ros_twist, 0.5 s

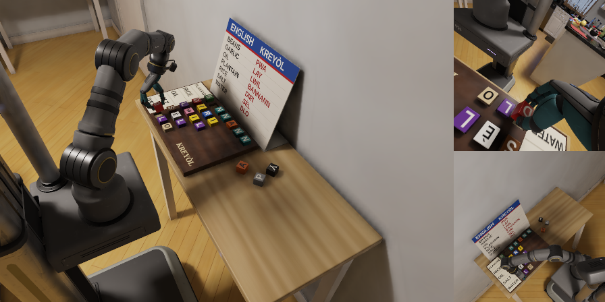R 322 315 80, 19 -21 -96, -98 5 -21, 26, tips 13 20 104, 18 58 106, 3 59 105. Base. Camera 102 -632 755, 34 64 -69, 88 -47 0

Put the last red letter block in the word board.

twist: {linear: {x: 0.000, y: 0.018, z: -0.035}, angular: {x: -0.02, y: 0.01, z: 0.06}}
gripper: {position: 0.011}
thumb: {thumb_x: 0.000, thumb_y: 0.000, thumb_z: 0.000}
index: {index_x: 0.000, index_y: 0.000, index_z: 0.000}
middle: {middle_x: 0.000, middle_y: 0.000, middle_z: 0.000}
cmd_vel: {linear: {x: 0.000, y: 0.000}, angular: {z: 0.000}}
